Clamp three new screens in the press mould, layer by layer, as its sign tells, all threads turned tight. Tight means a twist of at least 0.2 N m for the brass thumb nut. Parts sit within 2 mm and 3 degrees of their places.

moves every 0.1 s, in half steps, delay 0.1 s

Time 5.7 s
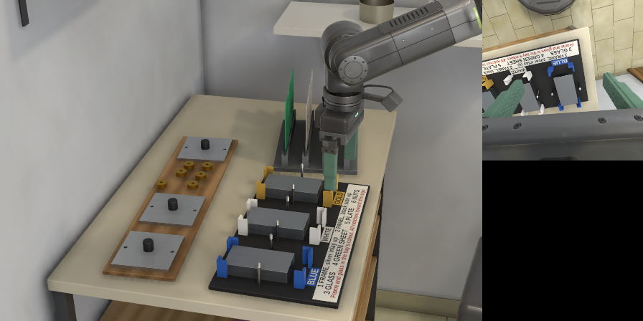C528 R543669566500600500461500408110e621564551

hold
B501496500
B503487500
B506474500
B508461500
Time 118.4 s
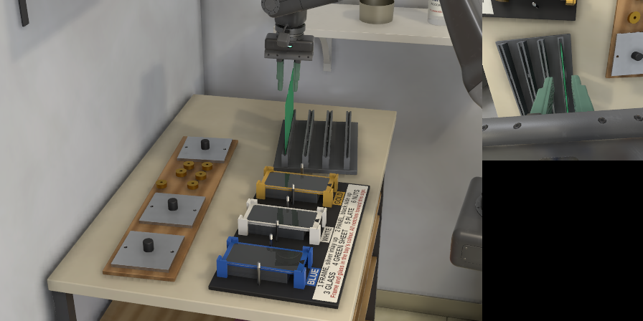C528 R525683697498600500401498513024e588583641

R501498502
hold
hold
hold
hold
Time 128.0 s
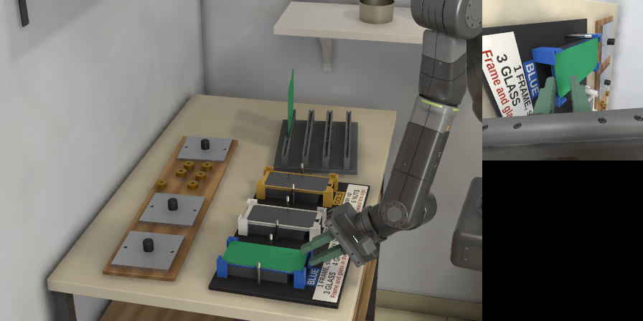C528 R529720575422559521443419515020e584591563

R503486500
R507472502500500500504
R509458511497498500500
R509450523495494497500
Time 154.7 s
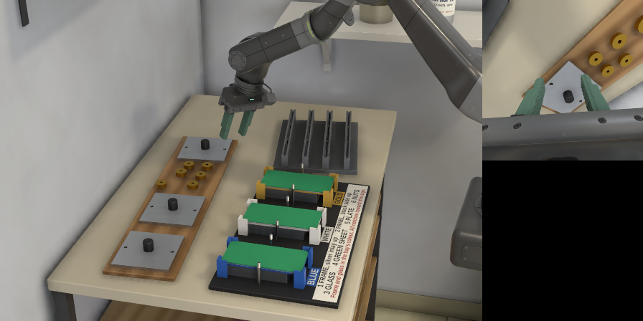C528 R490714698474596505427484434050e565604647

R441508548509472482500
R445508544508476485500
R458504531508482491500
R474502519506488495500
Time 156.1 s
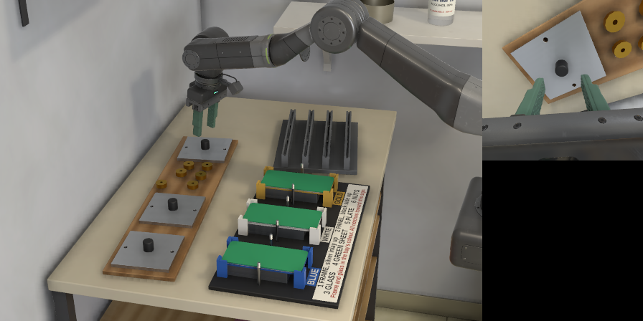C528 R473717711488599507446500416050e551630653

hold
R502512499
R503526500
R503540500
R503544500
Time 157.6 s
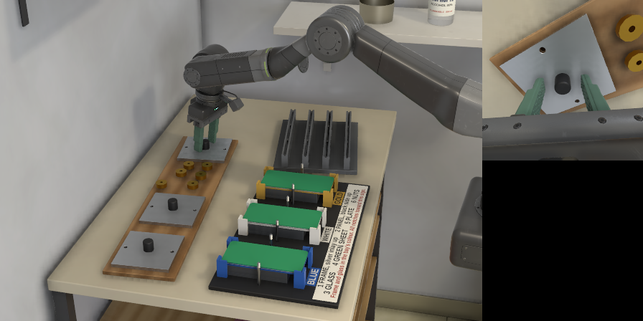C528 R473728711488599507446500416039e549635655

R502498499500500500471
hold
R503492497
R503480497500498500500
R508464491501494502500
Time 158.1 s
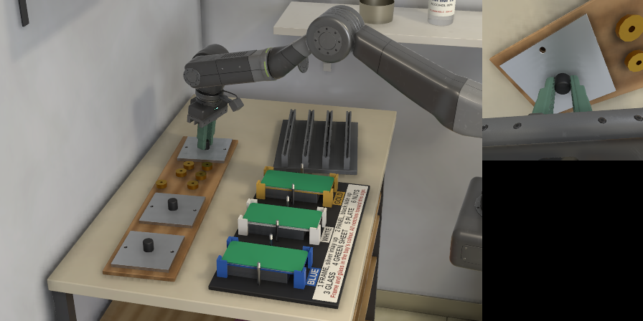C528 R474728711488599507446500416021e549635655

R519456482501488502500
R529456470500480500500
R540470458500472500500
R548482451500466500500
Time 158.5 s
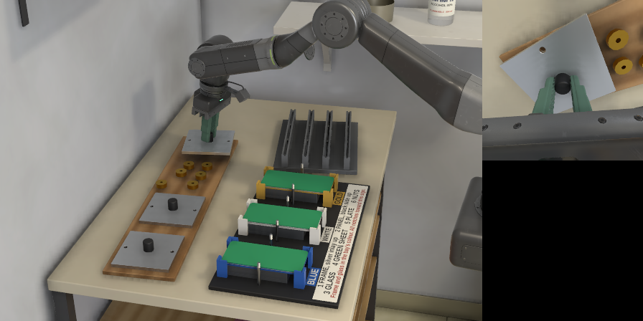C528 R477720707487599506454500411020e553625652

R551486449500464500500
R551484449500464500500
R551484449500466500500
R551486449500466497500
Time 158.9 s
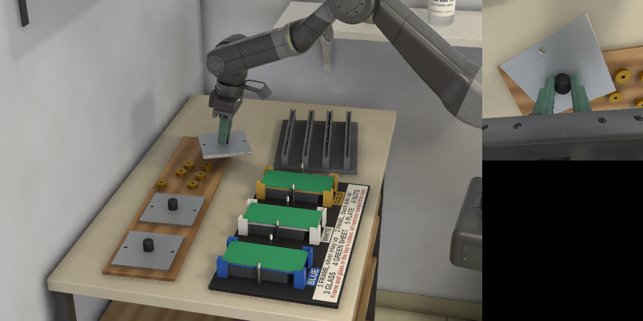C528 R487718697486599503479500402020e559611647

R551486449500464497500
R550486447500464500500
R550486450498466501500
R551486449500466500500
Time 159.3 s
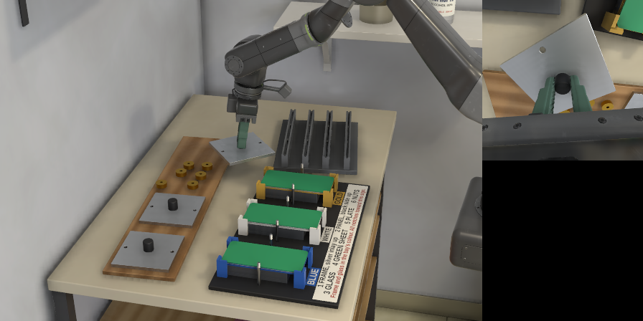C528 R498715685486599499506500400020e566600642

R551486449500464500500
R551486449500464500500
R551486449499464498500
R551486449499464498500
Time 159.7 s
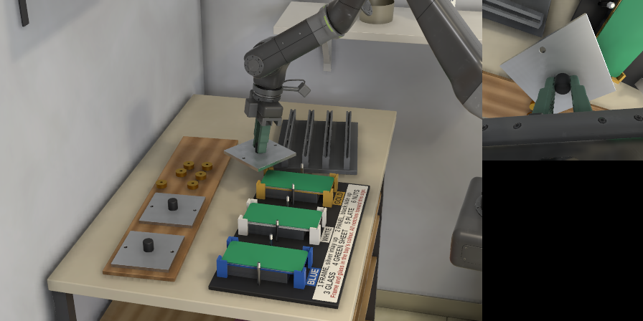C528 R509713674486599496532500405020e573592637

R552486450500466500500
R552486450500466500500
R551486449500464500500
R546492453500466500500
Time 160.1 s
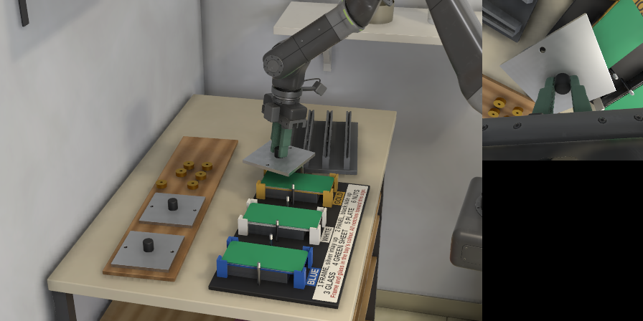C528 R520711663488599492556500417020e580585632

R540500461500468500500
R529506473500474500500
R517512486500482500500
R506508495500490500500
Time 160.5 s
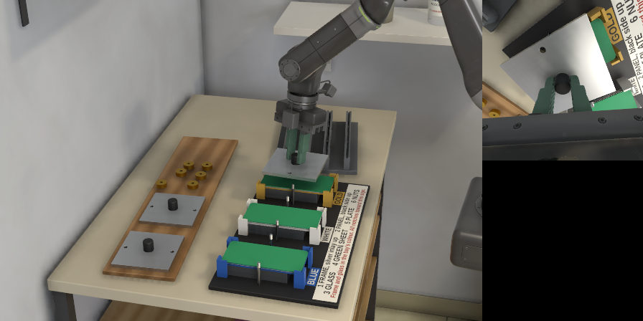C528 R529711655490599490574500433020e584581628

hold
R503498500
hold
hold
hold
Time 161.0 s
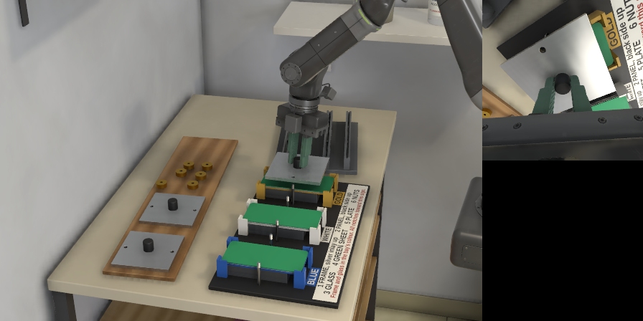C528 R529712654491599489577500437020e583582628

R502504499
R500510497
R500512497
R502512499
R502514499
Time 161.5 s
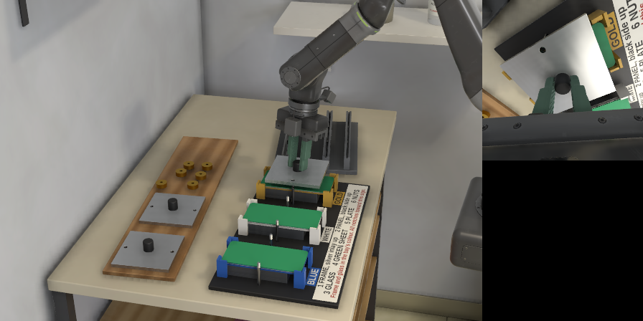C528 R529715654491599489577500437020e581583628

R503520500
R503528500
R503532500
R502528499
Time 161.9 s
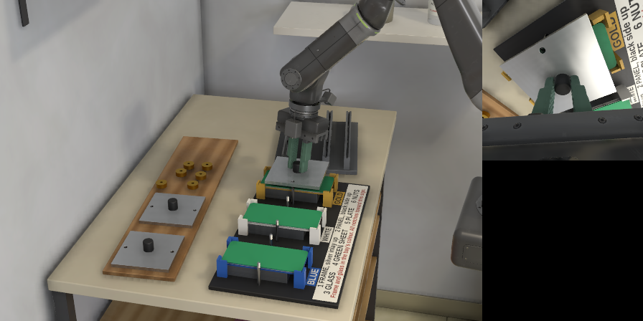C528 R529716654490599489577501436021e580583629

hold
R502498499
hold
hold
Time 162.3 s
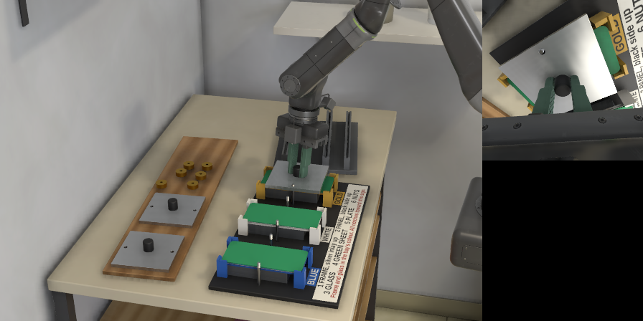C528 R529719654491599490577500437021e579585629

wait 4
R501498502
R501500502501500502500
R500504500
R502504499
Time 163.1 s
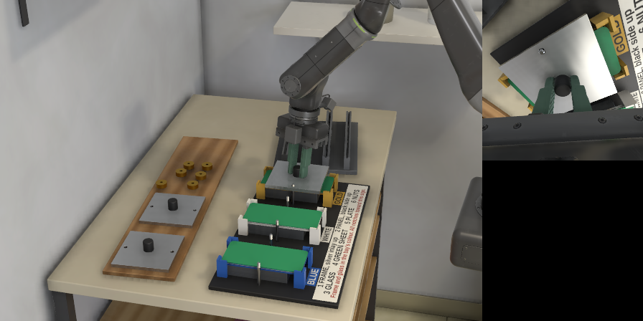C528 R529719655491599490577501437021e579585629

R502504499
R503504500
R503502500
hold
